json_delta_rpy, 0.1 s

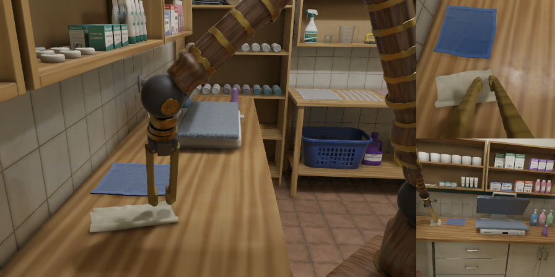R 496 558 954, 30 -15 -94, -46 -89 -1, 21. Camera -241 1030 1415, 72 -62 -32, -65 -76 0

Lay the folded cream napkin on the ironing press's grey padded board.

{"arm": {"position": {"x": 0.9, "y": -1.2, "z": -9.2}, "rotation": {"roll": 0.0, "pitch": 0.0, "yaw": -0.4}, "grip": 0.23}}
